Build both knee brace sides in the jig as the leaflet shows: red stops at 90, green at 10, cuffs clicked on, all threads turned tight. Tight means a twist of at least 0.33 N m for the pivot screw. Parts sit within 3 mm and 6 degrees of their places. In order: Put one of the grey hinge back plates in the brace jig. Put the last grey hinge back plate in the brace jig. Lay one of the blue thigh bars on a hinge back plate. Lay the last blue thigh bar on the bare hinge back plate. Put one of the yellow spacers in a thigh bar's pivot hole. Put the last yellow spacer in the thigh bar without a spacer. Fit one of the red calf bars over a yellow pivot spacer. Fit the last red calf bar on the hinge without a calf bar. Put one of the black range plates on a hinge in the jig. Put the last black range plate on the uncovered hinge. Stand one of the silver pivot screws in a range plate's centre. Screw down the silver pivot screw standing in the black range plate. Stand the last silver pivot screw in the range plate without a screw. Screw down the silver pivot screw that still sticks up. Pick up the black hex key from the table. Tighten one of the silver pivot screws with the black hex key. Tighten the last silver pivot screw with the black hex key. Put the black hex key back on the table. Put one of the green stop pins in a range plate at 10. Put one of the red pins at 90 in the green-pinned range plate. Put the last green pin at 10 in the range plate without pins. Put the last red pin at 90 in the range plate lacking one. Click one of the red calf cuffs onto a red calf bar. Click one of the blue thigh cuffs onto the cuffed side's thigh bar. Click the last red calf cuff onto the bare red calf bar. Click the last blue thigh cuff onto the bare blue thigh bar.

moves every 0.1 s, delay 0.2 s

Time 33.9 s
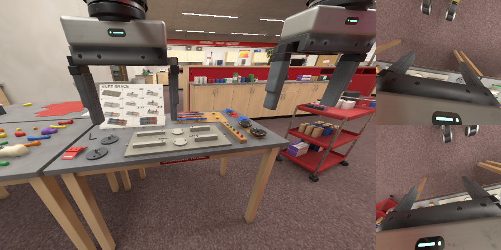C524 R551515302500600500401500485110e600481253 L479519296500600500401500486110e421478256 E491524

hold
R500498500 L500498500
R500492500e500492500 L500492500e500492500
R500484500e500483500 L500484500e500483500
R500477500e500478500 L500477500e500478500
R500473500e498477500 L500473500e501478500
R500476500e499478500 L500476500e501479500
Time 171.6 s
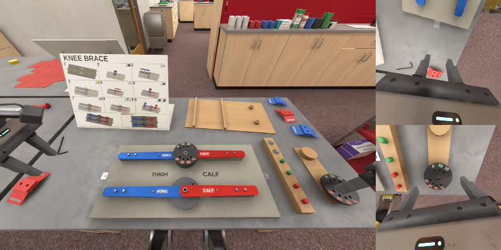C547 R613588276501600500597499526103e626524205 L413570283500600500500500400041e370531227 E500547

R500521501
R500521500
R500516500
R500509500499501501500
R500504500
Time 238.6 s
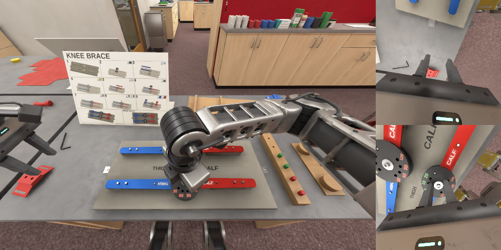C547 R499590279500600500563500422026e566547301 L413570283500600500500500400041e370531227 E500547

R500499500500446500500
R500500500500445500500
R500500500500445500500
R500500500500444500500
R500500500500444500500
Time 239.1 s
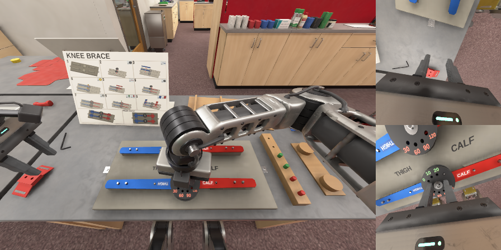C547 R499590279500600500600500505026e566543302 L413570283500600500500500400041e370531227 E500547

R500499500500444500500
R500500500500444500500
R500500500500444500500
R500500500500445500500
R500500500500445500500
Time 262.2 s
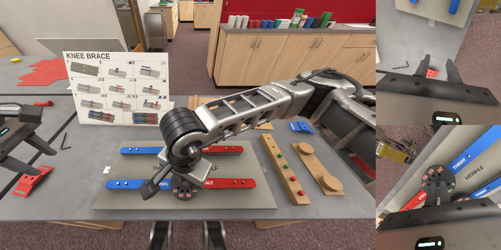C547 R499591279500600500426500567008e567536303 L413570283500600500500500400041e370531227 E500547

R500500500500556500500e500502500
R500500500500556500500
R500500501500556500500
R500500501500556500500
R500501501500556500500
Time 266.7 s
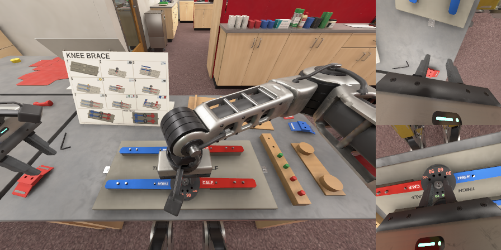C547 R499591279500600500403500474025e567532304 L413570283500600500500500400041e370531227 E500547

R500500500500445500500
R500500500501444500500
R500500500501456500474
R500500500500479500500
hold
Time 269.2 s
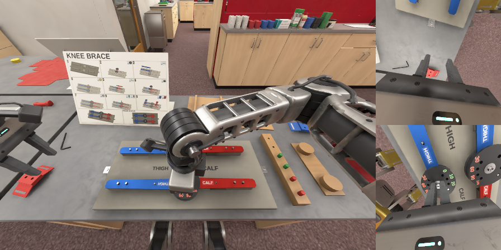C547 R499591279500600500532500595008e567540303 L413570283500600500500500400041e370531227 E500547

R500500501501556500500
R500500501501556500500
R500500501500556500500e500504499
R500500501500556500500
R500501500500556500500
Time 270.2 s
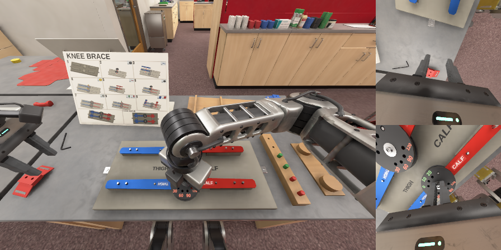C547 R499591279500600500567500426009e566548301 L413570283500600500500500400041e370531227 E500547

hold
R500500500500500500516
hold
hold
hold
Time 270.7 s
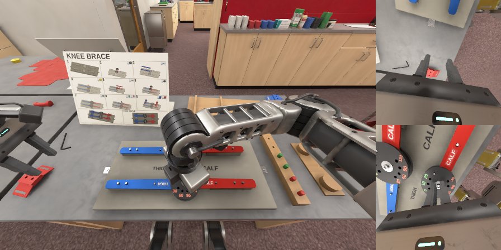C547 R499591279500600500559500419025e566548301 L413570283500600500500500400041e370531227 E500547

L499500501500501500484
R500498500 L496502504500503500500
R500495500 L491505509500507500500
R500485500e499487504 L483509518500513500500
R503477501e503473506 L475513526500519500500
R520478507e523475501 L468516533500525500500
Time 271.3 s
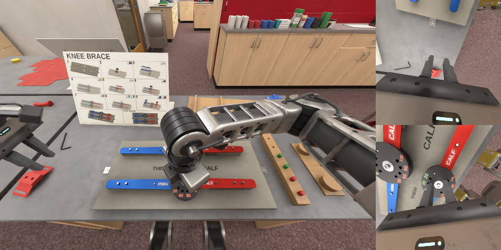C547 R499589279500600500559500419025e566545302 L410572286500600500492500400025e370530228 E500547

R539485513 L464518538500528500500
R552492515 L463516540501530500500
R557494514 L462512540501531500500
R559493512 L461507541501531500500
R560492510 L461503542501530501500
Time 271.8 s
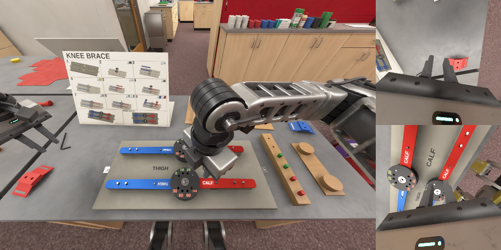C547 R516580284500600500559501419025e590537295 L392580305501600499446500416025e371527238 E500547

R561492507 L463504540501529501500
R561491504 L466507536501527500500
R561491500 L476516526501520500500
R561491497 L486524515501511501500e506499517
R561491494 L494523507500505501500
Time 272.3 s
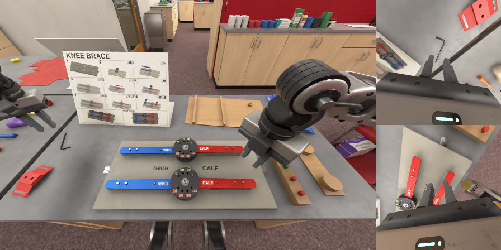C547 R549576288499600500559501419025e621533266 L372584326501600500411501455025e374524255 E500547

R559492492 L498516503
R554493491 L500509500
R546493491 L500502500501500500500
R532495493 L500500500
R519497495
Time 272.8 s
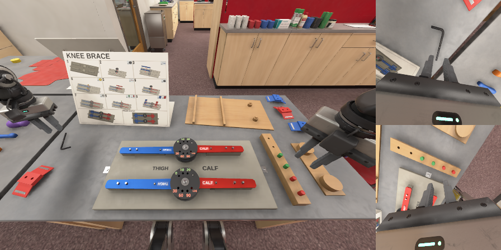C547 R580571284499600500559501419025e630526230 L370593328500600500408500461025e375525258 E500547

R509499498
hold
R501500500
hold
hold
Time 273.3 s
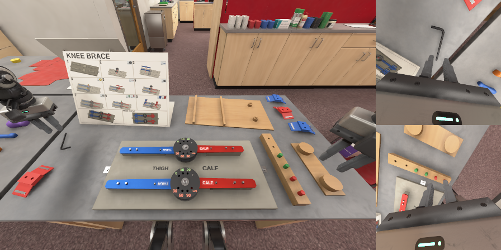C547 R588570283500600500559500419025e630525225 L370593328500600500408500461025e375525258 E500547

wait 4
L500505500
L500512500
L500521501
L500527501
L500524500
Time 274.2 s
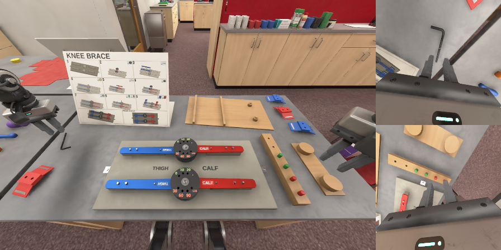C547 R588570283500600500559500419025e630525225 L370598329500600500408500461025e376526259 E500547

L500515499
R500500500 L500507500
hold
hold
L500501500500500500476
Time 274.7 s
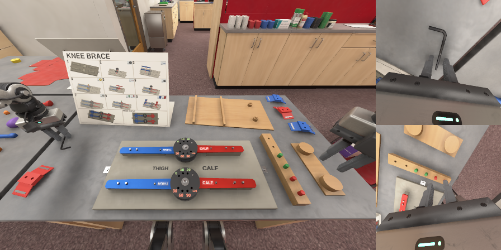C547 R588570283500600500559500419025e630525225 L370605329500600500408500461025e376528260 E500547

hold
hold
hold
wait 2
R495499501500495500500 L500499500
R489498501499489500500 L500494500
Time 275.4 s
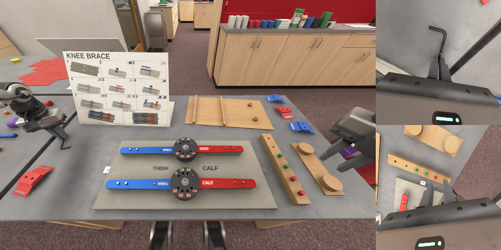C547 R588570283500600500559500419025e630525225 L370605329500600500408500461005e376528260 E500547

R479496501498480500500 L500481500
R470495501498470501500 L501469500
R462493501498462501500 L504457499500499499500
R457492501497458502500 L510451496499497496500
R455492502497456502500e486506560 L525463489499492489500
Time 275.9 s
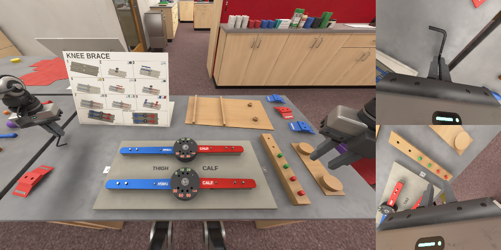C547 R577568283500600498584499446025e630528240 L370595328500600500408500461005e375525257 E500547

R455492502497455503500e480504559 L542480483498487481500
R455492501497455503500e475502557 L553492478496483476500
R456492501497456504500e471495552 L559496476495481474500
R455492501497456504500e468486547 L561498475493481473500e496505485
R455491502497456505500e465480542 L561498474491482473500e496507478
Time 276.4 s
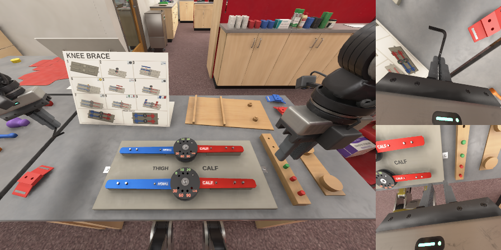C547 R553564284500600492596502528025e618529272 L390581320529596500422523442005e372525247 E500547

R455492502497456506500e462482537 L560498474489483473500
R456492501497456506500e460489534 L560496474488484472500
R456492501497456507500e460488529 L560495475486486472500
R456492502497456507500e457491526 L559495475485487473500
R455492502497456508500e456494523 L558495475483488473500
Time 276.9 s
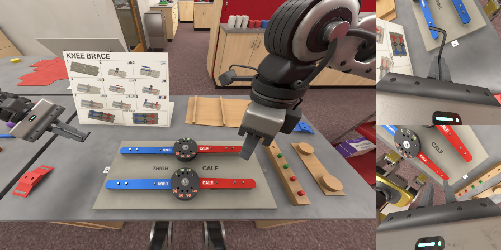C547 R528559285500599486543513589025e596520292 L423579306571571500461539417005e370529236 E500547

R455491501497456508500e457490518 L558493475482489473500
R456491502497457509500e456495515 L557490475482491473500
R456492502497457509500e456496512 L555487475482493474500
R455493502497456510500e457493508 L549486478483495476500
R455492501497456511500e456495505 L541488481484497480500
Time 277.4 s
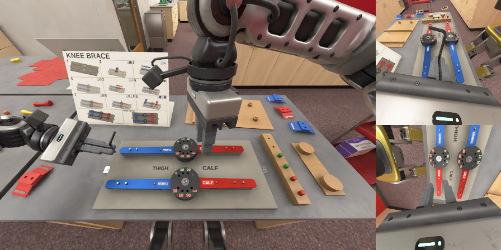C547 R504554286500598480461519590025e572516302 L454574293596528499493521402005e370530235 E500547

R456491501497456511500e457493502 L529492487488499486500
R457492502498457511500e457497500 L518495492493499491500
R460493502498462511500e462495497 L508498496
R466494501498467510500e468493495 L503500499499500499500
R476495501499476507500e478494495 L500500500
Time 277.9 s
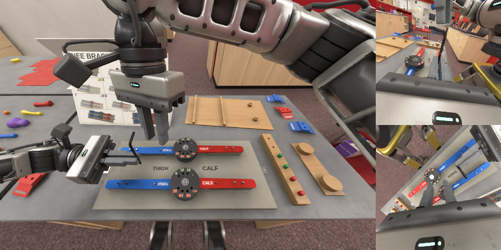C547 R480550286501597474405509531025e548514303 L471570285600500500500500400005e371532242 E500547

R486497500499486504500e487494496
R494499500500494502500e496495498 L500500500
R498500500500498501500e500497499
Re501500500
R500500501
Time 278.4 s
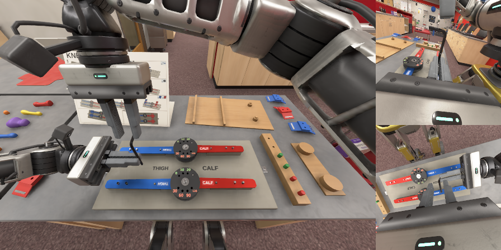C547 R471548287500596472400500500025e541510301 L471569285600500500500500400005e371532242 E500547

hold
hold
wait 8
R500504500
R500510499500499501500
R500517499
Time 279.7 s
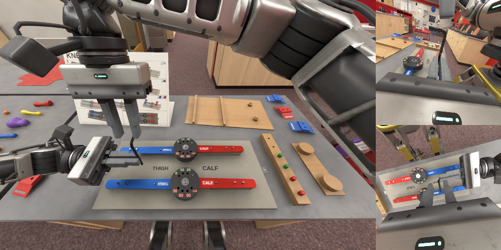C547 R470548287500596472400500500025e541511301 L471569285600500500500500400005e371532242 E500547

R499522500
R499519500500499500500
R500513500
hold
R500502500
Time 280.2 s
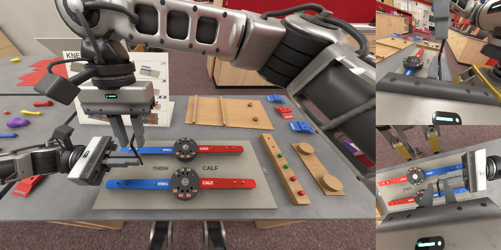C547 R470557287500596472400499499025e542516302 L471569285600500500500500400005e371532242 E500547

hold
R500500500500500500475
hold
hold
hold
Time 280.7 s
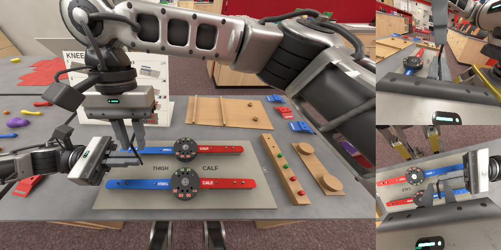C547 R470558287500596472400499499004e542516302 L471569285600500500500500400005e371532242 E500547

hold
hold
L500500500500500500519
hold
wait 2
L497500500
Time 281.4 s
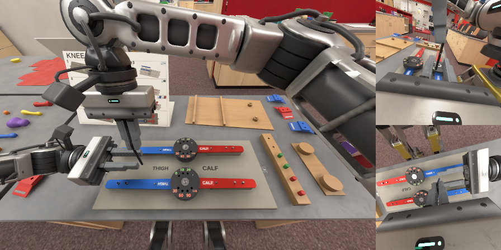C547 R470558287500596472400499499004e542516302 L471569285600500500500500400024e371532242 E500547

L492500500
L481500500
L467500500
R502501499501499500500 L458500500
R506503498501496500500 L457500500
R515506497501491500500 L460500500
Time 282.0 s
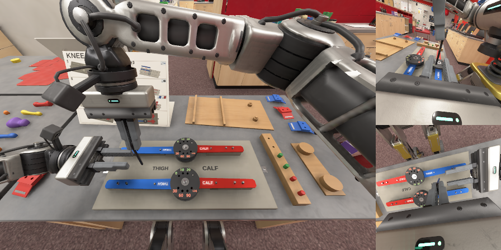C547 R470558287500596472400499498004e542516302 L460569285600500500500500400024e370531233 E500547

R524510495500486500500 L462500500
R532514493500481500500 L469500499
R538516492500477499500 L479500500
R539516492500476499500 L489500500
R535515492500478499500
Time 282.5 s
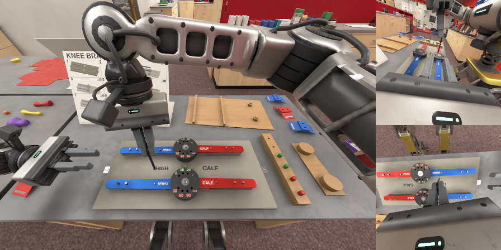C547 R482564284506596474404499474004e552520304 L440569285600500500500500400024e370530226 E500547

R527511493499483499500
R518507496499489499500
R510504498500494499500
hold
hold
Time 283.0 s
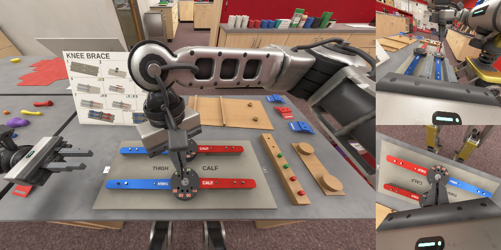C547 R497570281515596477417500444004e560524304 L438569285600500500500500400024e370530226 E500547

hold
R500500500
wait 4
R500502500499506500500
R500503500499511500500
R500502500500508500500
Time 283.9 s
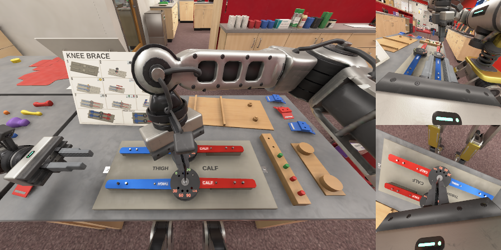C547 R498570280515596477417500445004e561525304 L438569285600500500500500400024e370530226 E500547

R500500500500503500500
R500500500
hold
hold
R500501500
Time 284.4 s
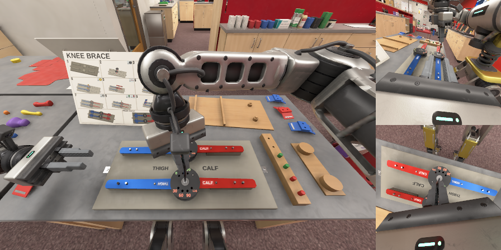C547 R498571280513596475412500453004e562525304 L438569285600500500500500400024e370530226 E500547

R500502500
R500502500
R500502500
R500503500
R500504500
R500503500
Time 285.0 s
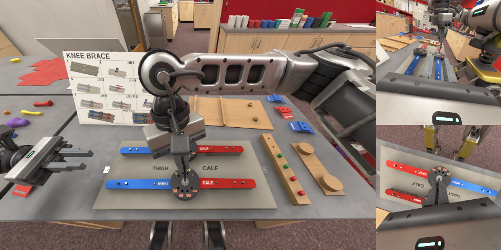C547 R498572280513596475412500453004e562526304 L438569285600500500500500400024e370530226 E500547

hold
hold
R501502500500507500500
R501502500500514500500e508496499
R501502500500517500500
R501502500500517500500
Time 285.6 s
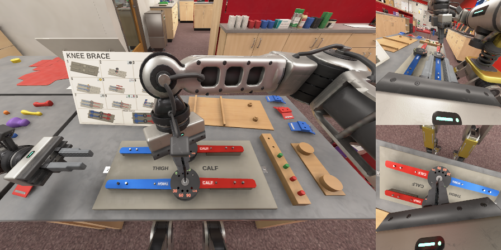C547 R498573280511596474409500459004e564525304 L438569285600500500500500400024e370529226 E500547

R501502500500517500500
R501502500500517500500
R501502500500518500500
R501502500500517500500
R501502500500511500500
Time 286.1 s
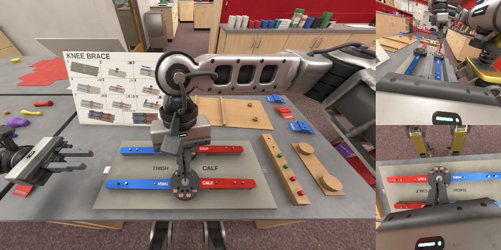C547 R498573280503596472401500489004e569525303 L438569285600500500500500400024e370530226 E500547

hold
hold
R500502500500508500500
R501502500500514500500
R501502500500516500500
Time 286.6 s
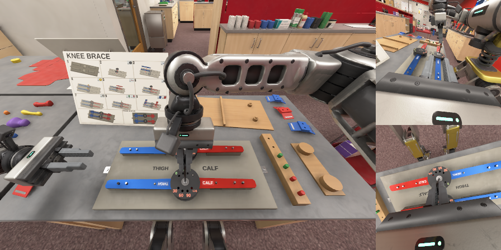C547 R499573280499596472400500501004e571525303 L438569285600500500500500400024e370530226 E500547

R501502499500515500500
R501502499499516500500
R501502500499515500500
R500502500500510500500
hold
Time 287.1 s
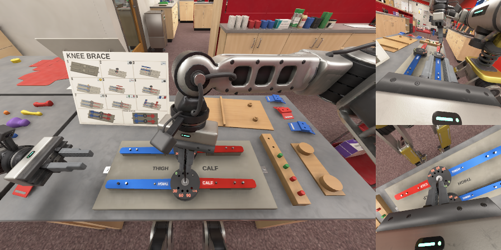C547 R499573280492596473404500527004e575525302 L438569285600500500500500400024e370530226 E500547

R500502500
hold
R500502500500501500500
R500502500500494500500
R499502500500488500500
R499502500500490500500
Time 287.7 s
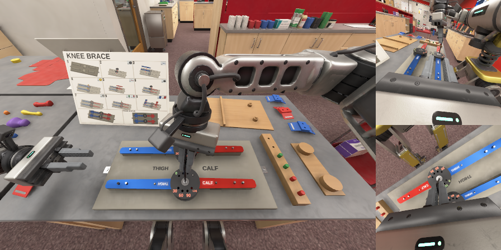C547 R499573280492596473404500527004e575525302 L438569285600500500500500400024e370530226 E500547

hold
hold
R500499500
R500496500
R500496500
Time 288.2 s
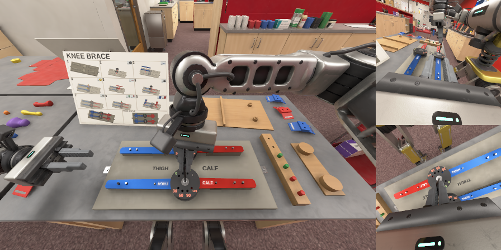C547 R499573280495596473402500519004e573525302 L438569285600500500500500400024e370530226 E500547

hold
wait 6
R500499500
R500496500
R500487500
R500482504500501500500
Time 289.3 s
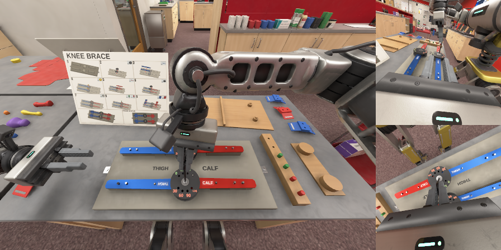C547 R499571280495596473402500519004e573524302 L438569285600500500500500400024e370530226 E500547

R500491528500507500500
R501504552500514500500e508501498
R501509559499515500500 L500500501
R500508551500513500500
R500507536501510500500
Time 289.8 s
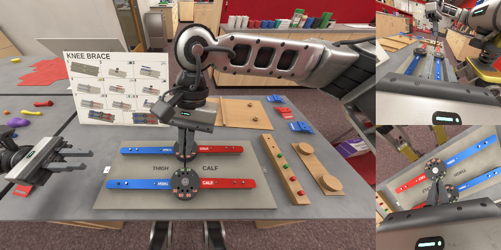C547 R499568295491596473405500532004e575523302 L438569285600500500500500400024e370530226 E500547

R501504522501506500500
R500502511
hold
hold
hold
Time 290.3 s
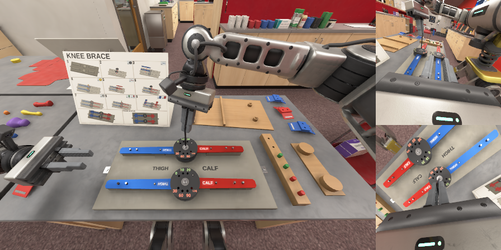C547 R499570310488596475410500544004e574524302 L438569285600500500500500400024e370530226 E500547

hold
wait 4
R501501499500506500500
R501502498500511500500
R500502499500508500500
R500501500500503500500
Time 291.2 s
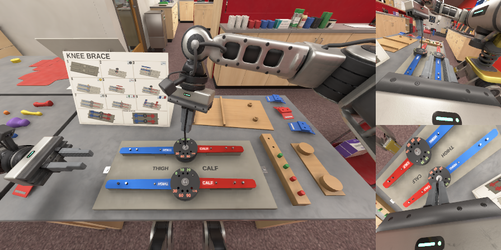C547 R499571309486596476413500549004e576524302 L438569285600500500500500400024e370530226 E500547

hold
hold
R500501500
R500502500
R500502500
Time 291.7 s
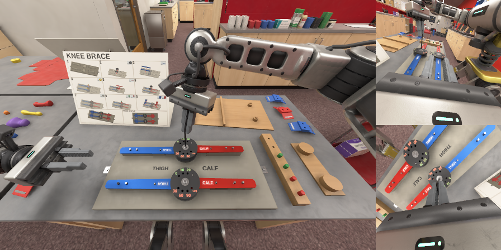C547 R499571309485596476415500553004e576525302 L438569285600500500500500400024e370530226 E500547

R500502500
R500503500
R500504500
hold
hold
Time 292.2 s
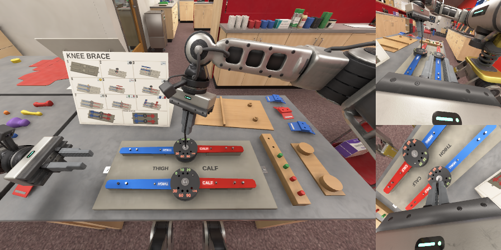C547 R499573309485596476415500553004e576525302 L438569285600500500500500400024e370530226 E500547

hold
R500501500500507500500
R500501499500514500500
R501501499500517500500
R501501500500517500500
R500501500499517500500
